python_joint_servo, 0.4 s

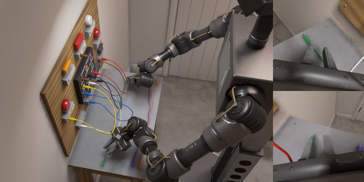R joints 38 21 -65 79 -41 -98 -31, 564 -269 906, 45 -62 -64, -82 -57 -3, 26. L joints 42 26 -87 87 19 -84 -77, 586 232 912, 63 40 -66, 63 -76 14, 26. Torso joints 928. Base. Camera 329 861 2198, 11 -62 -78, -98 -20 1
right.servo_j([0.661, 0.364, -1.132, 1.387, -0.715, -1.710, -0.548])
right.gripper.move(0.026)
left.servo_j([0.727, 0.455, -1.512, 1.522, 0.327, -1.474, -1.353])
left.gripper.move(0.026)
torso.move(0.928)
base.move(0.000, 0.000, 0.000)

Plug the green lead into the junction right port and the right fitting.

right.servo_j([0.703, 0.233, -1.089, 1.163, -0.658, -1.726, -0.560])
left.servo_j([0.706, 0.304, -1.365, 1.269, 0.319, -1.658, -1.331])
